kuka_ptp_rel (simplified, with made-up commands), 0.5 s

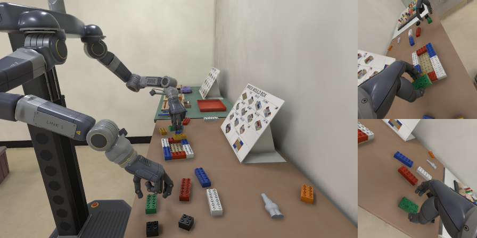R joints 90 68 -113 83 73 -29 -6, 450 -437 51, 0 0 -100, 100 10 0, 58, tips 15 10 124, 24 84 126, 7 83 125, -10 40 66, -21 39 59. L joints 36 47 -77 79 65 -61 -36, 502 49 85, 0 1 -100, -37 93 1, 27, tips 15 -26 124, 24 -67 125, 7 -67 125, -10 -43 56, -22 -42 51. Torso joints 638. Base. Camera 553 -962 465, -3 95 -32, 100 2 -3

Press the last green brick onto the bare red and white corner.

R: PTP_REL {A1 -0.04, A2 -0.02, A3 -0.01, A4 -0.01, A5 -0.10, A6 0.01, A7 0.09}
R: GRIP(58.6)
L: PTP_REL {A1 -3.17, A2 -1.92, A3 -2.14, A4 0.68, A5 2.11, A6 -0.76, A7 -6.43}
L: GRIP(11.4)
